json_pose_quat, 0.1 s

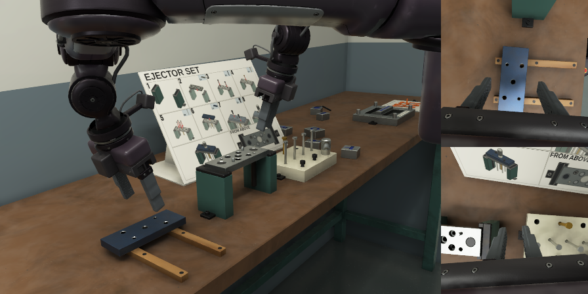R 537 -145 139, 30 5 -95, 15 -99 0, 25. L 536 238 87, -1 -33 -94, -100 3 0, 75. Base. Camera -15 655 375, 63 -72 -29, -76 -65 -4
{"right": {"position": [0.537, -0.145, 0.139], "rotation": [0.014, -0.985, -0.076, -0.155], "gripper": 0.025}, "left": {"position": [0.536, 0.238, 0.087], "rotation": [0.119, 0.686, -0.708, 0.117], "gripper": 0.075}, "base": [0.000, 0.000, 0.000]}

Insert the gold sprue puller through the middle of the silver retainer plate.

{"right": {"position": [0.544, -0.197, 0.137], "rotation": [0.005, -0.988, -0.024, -0.155]}}
